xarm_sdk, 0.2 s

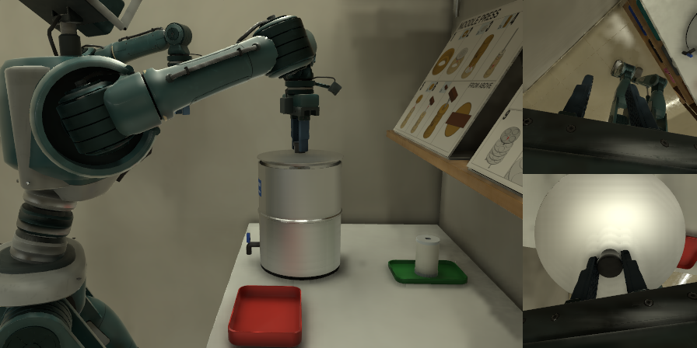R 513 -12 301, 0 0 -100, -9 -100 0, 31. L 321 340 376, -1 0 -100, 16 -99 0, 46. Base. Camera 0 -927 448, 40 89 -20, 91 -41 -2
right.set_servo_cartesian([512.5, -12.2, 301.2, -179.8, 0.1, -5.1])
right.set_gripper_position(238)
left.set_servo_cartesian([321.5, 339.9, 376.0, -179.9, 0.4, 9.0])
left.set_gripper_position(352)
base.move(0.0, 0.0, 0.0)

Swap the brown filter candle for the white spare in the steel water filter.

right.set_servo_cartesian([513.8, -37.7, 322.4, -179.7, 0.1, -5.1])
right.set_gripper_position(134)
left.set_servo_cartesian([320.9, 339.8, 376.2, -179.9, 0.3, 9.0])
base.move(-0.3, 0.0, 0.0)
